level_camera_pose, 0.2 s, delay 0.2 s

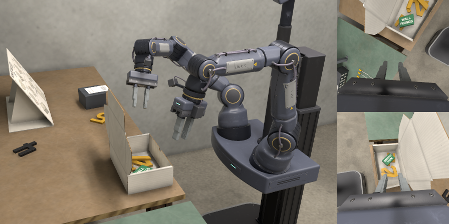R -93 611 1337, -6 82 -57, -94 -23 -23, 30. L 51 591 1069, -26 95 -15, 68 29 67, 30. Base. Camera 844, 1 43 90, 100 -2 0
R477653584494582443406477477030 L513648517474595485568529567030 B500500500

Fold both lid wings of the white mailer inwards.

R456648602498581441410473466030 L492648517472596495588528538030
